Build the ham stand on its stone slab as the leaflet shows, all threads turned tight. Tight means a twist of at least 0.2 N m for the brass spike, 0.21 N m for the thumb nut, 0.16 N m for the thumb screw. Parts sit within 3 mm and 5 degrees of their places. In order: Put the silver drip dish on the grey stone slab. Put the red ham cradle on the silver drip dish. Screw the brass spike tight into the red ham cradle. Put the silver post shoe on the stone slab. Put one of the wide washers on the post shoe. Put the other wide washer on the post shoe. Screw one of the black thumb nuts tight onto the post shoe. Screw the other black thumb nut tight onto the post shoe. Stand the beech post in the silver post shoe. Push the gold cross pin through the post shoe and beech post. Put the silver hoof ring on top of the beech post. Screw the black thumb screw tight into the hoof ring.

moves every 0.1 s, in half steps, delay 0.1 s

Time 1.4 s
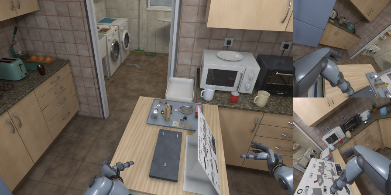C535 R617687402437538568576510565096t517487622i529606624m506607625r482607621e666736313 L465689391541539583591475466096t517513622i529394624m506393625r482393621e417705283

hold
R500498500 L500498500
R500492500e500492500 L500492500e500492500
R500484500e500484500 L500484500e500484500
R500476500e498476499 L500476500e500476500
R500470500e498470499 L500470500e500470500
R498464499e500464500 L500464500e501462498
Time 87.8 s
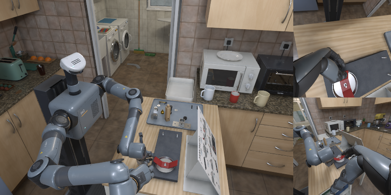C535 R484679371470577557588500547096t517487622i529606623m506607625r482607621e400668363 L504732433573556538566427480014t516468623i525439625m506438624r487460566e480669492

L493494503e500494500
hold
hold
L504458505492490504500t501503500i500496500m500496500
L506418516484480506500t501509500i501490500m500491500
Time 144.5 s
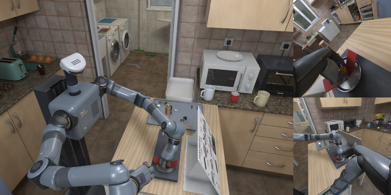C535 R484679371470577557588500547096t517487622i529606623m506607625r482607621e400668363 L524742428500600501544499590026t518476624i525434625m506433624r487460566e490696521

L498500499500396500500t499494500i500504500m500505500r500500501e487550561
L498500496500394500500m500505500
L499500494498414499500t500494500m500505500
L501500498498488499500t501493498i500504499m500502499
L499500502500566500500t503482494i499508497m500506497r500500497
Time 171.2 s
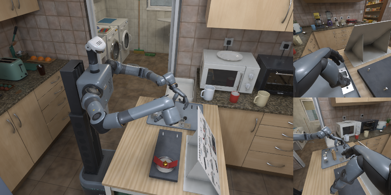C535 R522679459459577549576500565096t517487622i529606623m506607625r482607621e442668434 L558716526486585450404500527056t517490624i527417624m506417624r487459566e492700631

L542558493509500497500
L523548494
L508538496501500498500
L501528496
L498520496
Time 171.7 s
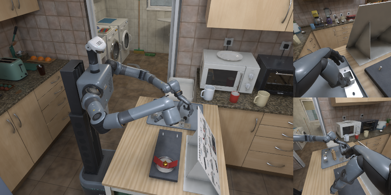C535 R522679459459577549576500565096t517487622i529606623m506607625r482607621e442668434 L566730524487588455404500528056t517490624i527417624m506417624r487459566e493703624

L500514497
L500508497
hold
hold
hold
L495520497e499502502
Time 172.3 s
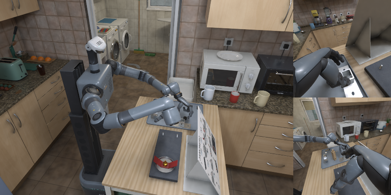C535 R522679459459577549576500565096t517487622i529606623m506607625r482607621e442668434 L566733523487588455404500527056t517490624i527417624m506417624r487459566e493704623

L493540493
L491548492
L491546492
L495534494
L498522496
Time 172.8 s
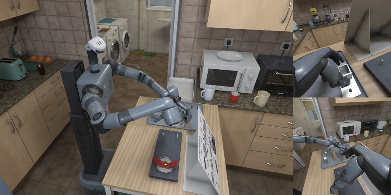C535 R522679459459577549576500565096t517487622i529606623m506607625r482607621e442668434 L564742522487588455404500527056t517490624i527417624m506417624r487459566e491708622

L500508497
hold
hold
Lt500493500i499505500m500505500
hold
Li500505500m500505500
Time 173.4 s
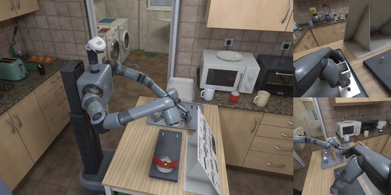C535 R522679459459577549576500565096t517487622i529606623m506607625r482607621e442668434 L564745521487588455404500527054t517488624i527418624m506418624r487459566e491709621

Lt500496500i500505500m500505500
Lt500496500i500504500m500505500
Li500504500m500505500
Lt500496500i500504500m500505500
Lt500501500i500504500m500505500
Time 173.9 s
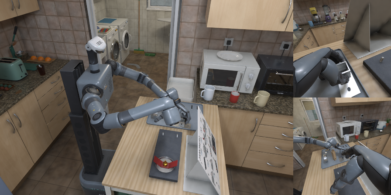C535 R522679459459577549576500565096t517487622i529606623m506607625r482607621e442668434 L564745521487588455404500527038t517481624i526426624m506426625r487459566e491709621

Lt499500500i500499500m500501500
Lt500488498i500503500m500504499r500500499
Lt502476494i499509498m500508497r500500497
Lt503470491i499513497m500513495
Li499513497r500500497
Lt503472492i499515497m500515495r500500497
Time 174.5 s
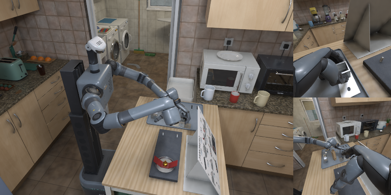C535 R522679459459577549576500565096t517487622i529606623m506607625r482607621e442668434 L564745521487588455404500527034t517478623i526428624m506428625r487459564e491709621

hold
Lr500500497
hold
L500496500t503471491r500499497
L498488499
L496462495500498500500
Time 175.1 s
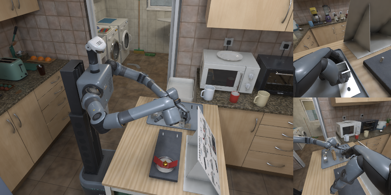C535 R522679459459577549576500565096t517487622i529606623m506607625r482607621e442668434 L564745521487588455404500527033t517478623i526429625m506429625r487459559e491709621

L491426489i499514496r500499498
L475418470501498498500
L454436444
L440458422500498500500e511490459
L437470415e510492451
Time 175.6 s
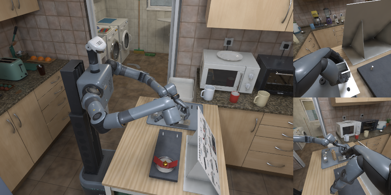C535 R522679460459577549576500565096t517487622i529606623m506607625r482607621e442668434 L559730514488589455403500526033t516478623i526429625m506428625r486457556e493705619

L435474415500498500500e506496443
L433476417500496500500e502496441
L444486430e500496447
L462504454t505471491
L480518476
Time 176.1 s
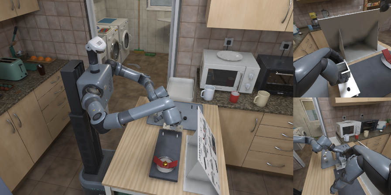C535 R522679459459577549576500565096t517487622i529606623m506607625r482607621e442668434 L542724492490589455403500523033t516478623i526429625m506428625r486457556e495704604

L493524493
L499520502
L499516502
L499512502
L499506502500498500500
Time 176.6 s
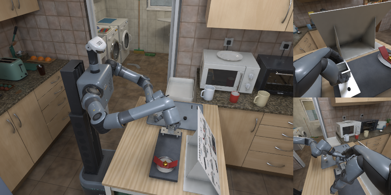C535 R522679459459577549576500565096t517487622i529606623m506607625r482607621e442668434 L540730489489589455403500523033t517478624i526429625m506429625r486457556e493706602

L499502502
hold
hold
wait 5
L497496500
L493496500497502500500
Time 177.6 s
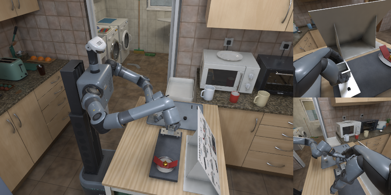C535 R522679459459577549576500565096t517487622i529606623m506607625r482607621e442668434 L540731489490589455402500522033t517478624i526429625m506429625r486457556e493707602

L492500501
L496504502
L499508502
L499510502
L499510502
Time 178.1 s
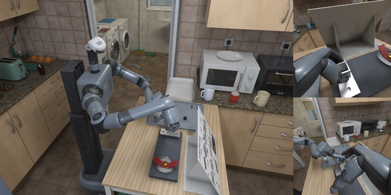C535 R522679459459577549576500565096t517487622i529606623m506607625r482607621e442668434 L539733489489588454403500523033t517478624i526429625m506429625r486457556e492708602

L500508500
L500506500
L499506502
L499508502
L499510502
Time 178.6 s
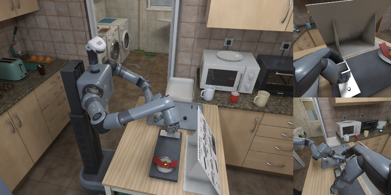C535 R522679459459577549576500565096t517487622i529606623m506607625r482607621e442668434 L539736489489588454403500523033t517478624i526429625m506429625r486457556e492709603

L499510502
L499508502
L499508502
L498508499
L498506499
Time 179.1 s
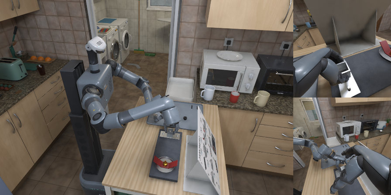C535 R522679459459577549576500565096t517487622i529606623m506607625r482607621e442668434 L539739489489588454403500523033t517478624i526429625m506429625r486457556e491711603

L499502502
hold
L500498500
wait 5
L499500502t503480495i499510498m500511497
Lt501494499i500503499m500503499
Lt500501500i500499500m500499500
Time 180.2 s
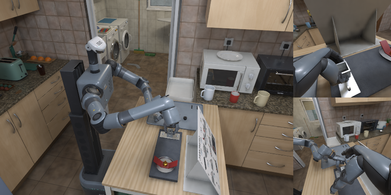C535 R522679459459577549576500565096t517487622i529606623m506607625r482607621e442668434 L539739489489588454403500523034t518479624i526428625m506429625r486457556e491711603

Lt500501500i500499500m500499500
Lt500501500i500498500m500498500
Lt500502500i500498500m500498500
Lt500506500i501494500m500494500r500501502
Lt500510500i501491500m500491500r500501505
Lt500507500i501493500r500500506
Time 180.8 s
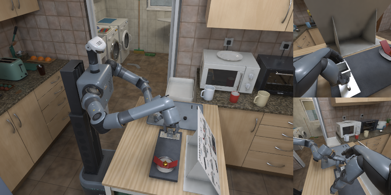C535 R522679459459577549576500565096t517487622i529606623m506607625r482607621e442668434 L539739489489588454403500523045t517484624i526422625m506422625r487458557e491711603

Lr500501505
Lr500501505
Lr500501504
hold
hold
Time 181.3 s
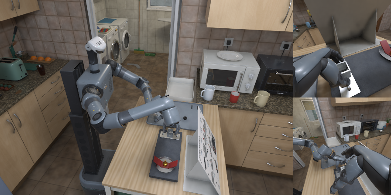C535 R522679459459577549576500565096t517487622i529606623m506607625r482607621e442668434 L539739489489588454403500523056t517490624i527417625m506417625r487459566e491711603

Lr500500501
hold
L500492500
L503466507
L504438512
L502426511
L500432507
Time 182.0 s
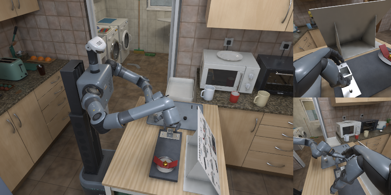C535 R522679459459577549576500565096t517487622i529606623m506607625r482607621e442668434 L539731490489588454403500523056t517490624i527417625m506417625r487459567e492709603

L500460503
L502488501
hold
L500500500
hold
hold
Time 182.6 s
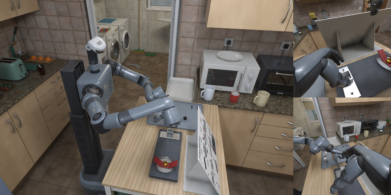C535 R522679459459577549576500565096t517487622i529606623m506607625r482607621e442668434 L539723491489588454403500523056t517490624i527417625m506417625r487459567e494706603

Lt499501500i500498500m500501499
Lt500506500i501493501m500514494
Lt500514500i502485501m500532477
Lt500519499i501485500m500535460
Lt500517498i501486498m500522460
hold
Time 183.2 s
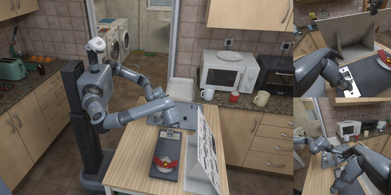C535 R522679459459577549576500565096t517487622i529606623m506607625r482607621e442668434 L539723491489588454403500523064t517507624i528400625m506453592r487459567e494706603

hold
Lm500500497
L500498500500502500500i500501500
L488486524504508498500t500495502i499506502m500500499
L472468558509516494500t500489502i499511501e508486559
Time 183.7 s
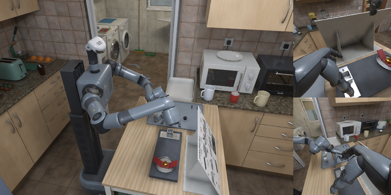C535 R522679459459577549576500565096t517487622i529606623m506607625r482607621e442668434 L539723491489588454403500524071t517513622i529396624m506456575r487459567e494706603

L468458585511522491500i499514500e506478582
L478456599514526490500t500490500i499510498
L501466600517528490500t500490495i499510491
L527482597517530490500t500490491i499512485
L547492594517530490500t500488485i499511487
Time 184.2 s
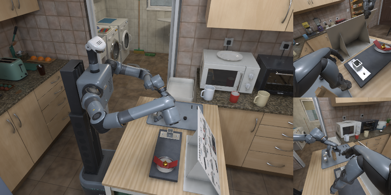C535 R522679460459577549576500565096t517487622i529606623m506607625r482607621e442668434 L535714515489594468411505545042t517495622i527416619m506456575r487459567e494700623

L558496592517528490500t500489488i499510493
L562498589516528491500t500490493i499509498
L560500588514528490500t500491497i499506499
L555514585515528489500t500498499i500504499
L549536583515526489500t500493498i499509497m500500497r500500498
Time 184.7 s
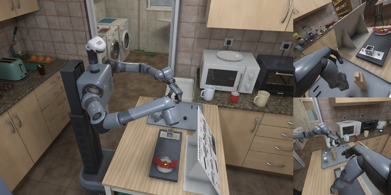C535 R522679459459577549576500565096t517487622i529606623m506607625r482607621e442668434 L551713540492598484426505567019t517479608i526431609m506456575r487459567e492694637

L540558576514524490500t500498500i500500501m500500499r500501500
L530576569513520492500t500499500i500499500m500500501
L524586560510518492500t500500501i500496501r500500501
L517592553509516494500m500500501
L512582545508514496500e485516514
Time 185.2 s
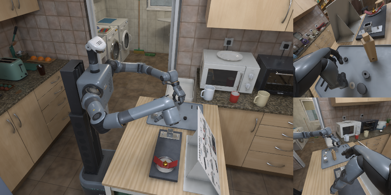C535 R522679459459577549576500565096t517487622i529606623m506607625r482607621e441668434 L560732559497600497442501581015t517476608i526432608m506456575r487460567e487696645

L509564533505510496500e489510512
L505544521502506497500
L501534508
L500522500501500498500
L498516499
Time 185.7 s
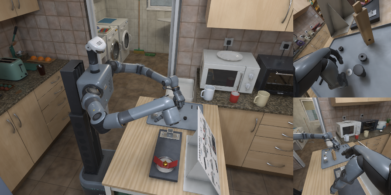C535 R522679459459577549576500565096t517487622i529606623m506607625r482607621e442668434 L562746566500600500447500585015t517476608i526432609m506456575r487460567e485700647

L500510500
hold
L500502500
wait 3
L497502500
L497506500
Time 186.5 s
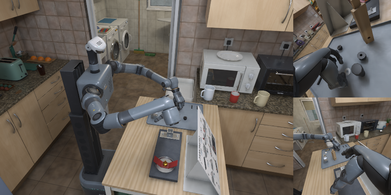C535 R522679459459577549576500565096t517487622i529606623m506607625r482607621e442668434 L562748566500600500447500585015t517476608i526432609m506456575r487460567e484701647

L496510502
L497512500
L497512500
L497510500
L499510502
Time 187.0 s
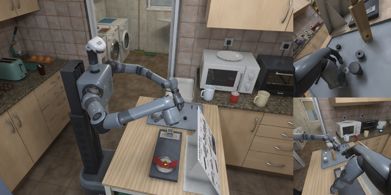C535 R522679459459577549576500565096t517487622i529606623m506607625r482607621e442668434 L561751566500600500447500585015t517476608i526432609m506456575r487460567e484702647

L499510502
L499512502
L499512502
L500512500
L498510499
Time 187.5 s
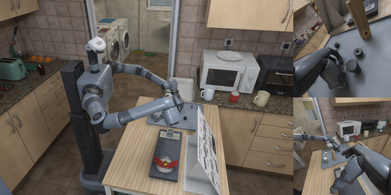C535 R522679459459577549576500565096t517487622i529606623m506607625r482607621e442668434 L561754566500600501447500585015t517475608i526432609m506456575r487460567e483703647

L500500500t500501500
Li500499501
hold
hold
hold
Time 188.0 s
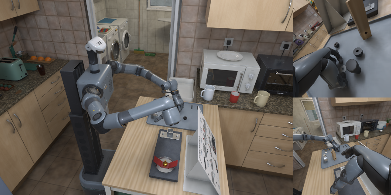C535 R522679459459577549576500565096t517487622i529606623m506607625r482607621e442668434 L561754566500600500447500585016t517476607i526432609m506456575r487460567e483703647

hold
Lt500497500i500503500
Lt500495500i500505500
L500500500
Li500505500
Lt500498500i500505500
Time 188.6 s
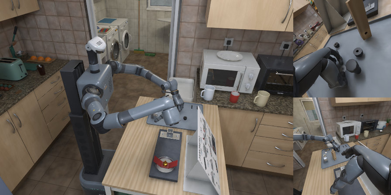C535 R522679459459577549576500565096t517487622i529606623m506607625r482607621e442668434 L561754566500600500447500585010t517472607i526436609m506456575r487460567e483703647

Li500505500
Lt500501500i500501500
Lt500498499i500502498m500500497r500500497
L500502500i500502498
Lt501496499i500504499m500500497r500500497
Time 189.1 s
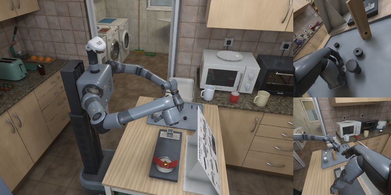C535 R522679459459577549576500565096t517487622i529606623m506607625r482607621e442668434 L561754566500600501447500585008t517472608i525439609m506456574r487460566e483703647

L500504500m500500497r500500497
Lm500500497r500500497
Lt500496499m500500497r500500497
L499504502m500500497r500500497
hold
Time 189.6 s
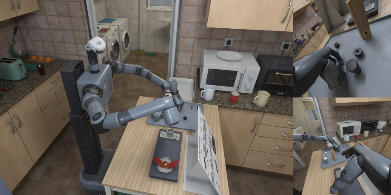C535 R522679459459577549576500565096t517487622i529606623m506607625r482607621e442668434 L561754566500600500447500585008t517472608i525439609m506456569r487460561e483703647

Li500504498m500500497r500499498
L500502500
hold
L500504500
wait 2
L500498500
L499494502
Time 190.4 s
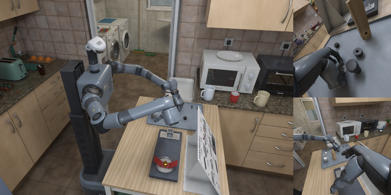C535 R522679459459577549576500565096t517487622i529606623m506607625r482607621e442668434 L561754566500600500447500585008t517471608i525439609m506456565r487459558e483703647

L500486500
L500476497
L498450482
L496426461500502500500
L496416443500506500500
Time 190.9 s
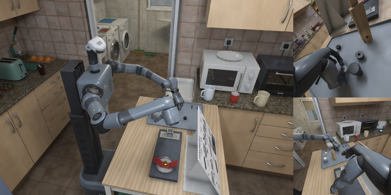C535 R522679459459577549576500565096t517487622i529606623m506607625r482607621e442668434 L561748565500600500447500585008t517472608i525439609m506456565r487459558e484701647

L494422432502506501500
L492432424500506500500
L492446417500508500500
L491466408500510500500
L491482401500510500500
